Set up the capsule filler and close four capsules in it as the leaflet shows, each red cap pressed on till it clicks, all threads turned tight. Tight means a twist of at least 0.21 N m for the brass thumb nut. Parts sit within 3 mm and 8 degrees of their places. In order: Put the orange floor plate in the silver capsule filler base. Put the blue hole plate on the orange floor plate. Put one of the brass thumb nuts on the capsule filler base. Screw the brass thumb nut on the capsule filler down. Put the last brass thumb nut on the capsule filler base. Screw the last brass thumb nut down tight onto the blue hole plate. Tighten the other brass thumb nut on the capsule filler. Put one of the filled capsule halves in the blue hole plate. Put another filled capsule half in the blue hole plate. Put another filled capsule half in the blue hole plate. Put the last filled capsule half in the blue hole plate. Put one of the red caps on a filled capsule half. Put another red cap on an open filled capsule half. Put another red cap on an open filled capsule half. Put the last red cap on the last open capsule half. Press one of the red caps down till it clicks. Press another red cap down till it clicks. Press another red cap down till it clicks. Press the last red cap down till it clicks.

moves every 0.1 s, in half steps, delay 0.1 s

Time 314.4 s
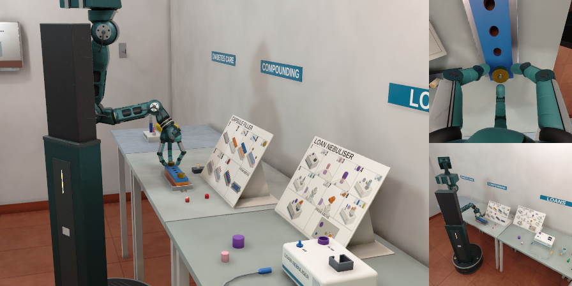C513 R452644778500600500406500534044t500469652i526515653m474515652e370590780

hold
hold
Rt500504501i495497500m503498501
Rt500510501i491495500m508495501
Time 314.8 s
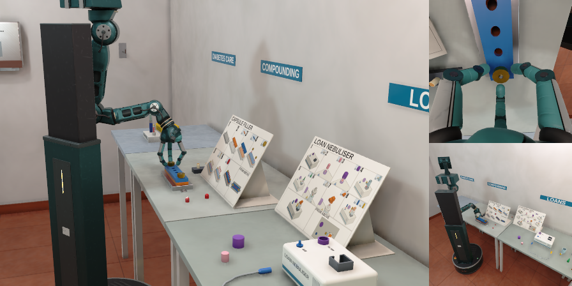C513 R452644778500600500406500534043t500470652i525515653m474515652e370590780

Rt500512500i489494500m510494500
Rt500512500i490494500m511494500
Rt500511494i485492492m514492492
Rt500526484i467481474m531482476
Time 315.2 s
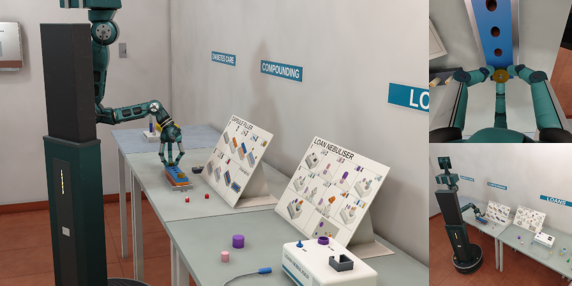C513 R452643777500600500406500534026t500479654i519511654m482510654e370590780

Rt500536474i457475458m541476460
Rt500533477i460477463m539478465
R499498502500508500500t500535474i458476458m542476459
R499498502500524500500t500538471i455474452m545474452
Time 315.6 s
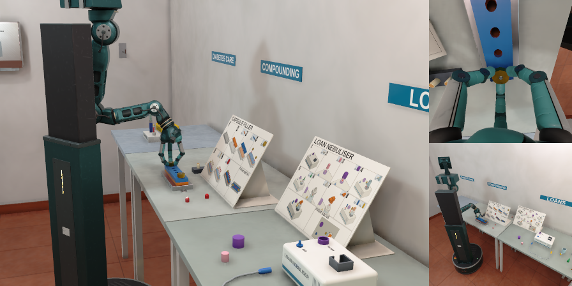C513 R452644777500600500407500536023t500481651i517510652m483510652e370590780

R499498502500540500500t500540469i454473449m546474449
R499496504500556500500t500539470
R499496504499558498500
R499496504499544498500
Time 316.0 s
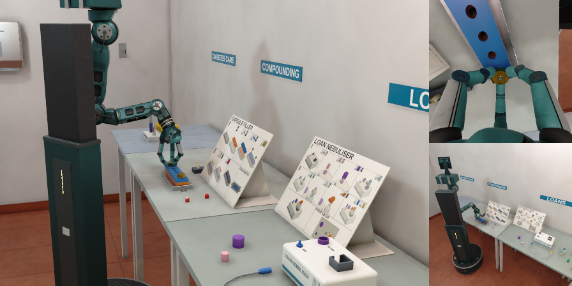C513 R452644777500600500423500564022t500481651i516509651m482510652e373591778

R502496506500532500500
R502496506500528500500
R500500500500492500500
Rt500542469i456475452m544474451
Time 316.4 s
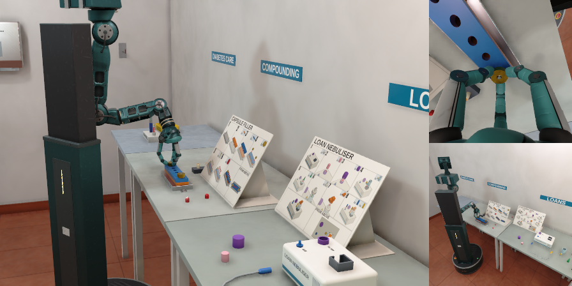C513 R451644778500600500430500571022t500478651i516509651m484509651e375591778

hold
R501500498500500500500
hold
Rt500524487i473484480m527484480
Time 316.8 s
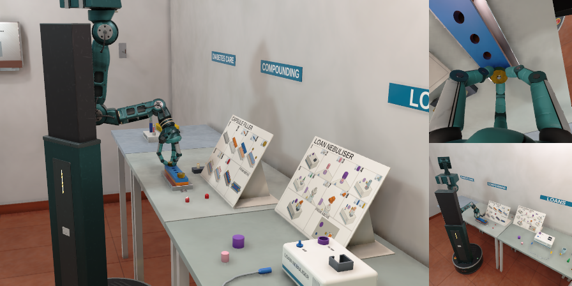C513 R451644778500600500428500570022t500478651i516509651m484509651e374591778

R501498498t500499500i499500500m501500500
R501496498i501500500m499500500
Rt500499500
R501486498t500499499i501500499m499500499
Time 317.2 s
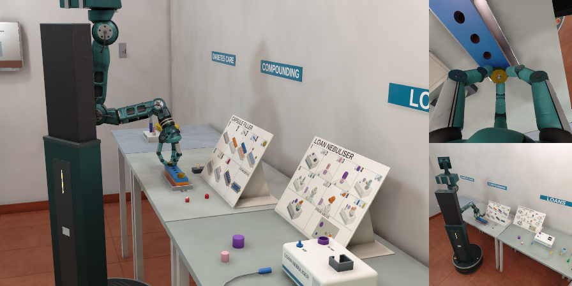C513 R451644778500600500428500569028t500476652i518510652m481511652e374591778

R498468499t500498499i501501499m499500499
R504462478t500493500i508505500m493504500
R517474441t500494501
R529488414i507504501
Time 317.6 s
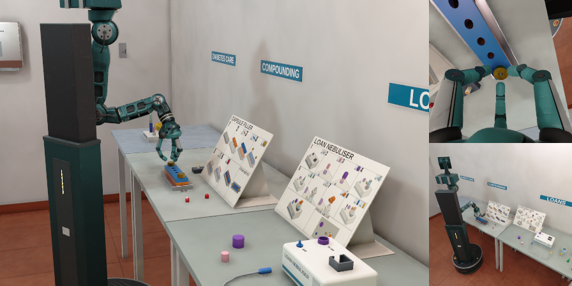C513 R453637772500600500428500569040t500470651i524514651m476514652e375591780

R531496400i503502501m497502501
R533498398
R533500398
R531504400498502499500
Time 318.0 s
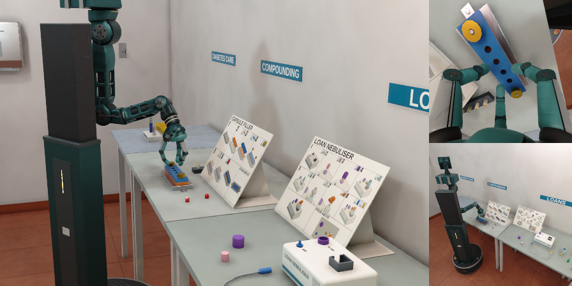C513 R461637747500600501428499569045t500469652i527515652m473515653e386592781

R530508405
R523518425
R513534463
R502534493
